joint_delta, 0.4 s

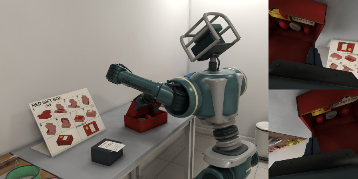R joints 87 40 -96 129 32 -88 97, 483 -118 930, 77 -3 -64, 6 100 3, 2. L joints 112 30 -122 128 40 -74 113, 483 101 930, 77 0 -64, -1 100 -1, 2. Torso joints 331. Base. Camera -602 1022 1390, 75 -62 -23, -64 -76 -2

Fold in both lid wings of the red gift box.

R483493473515428483528498 L479491481519431472543498
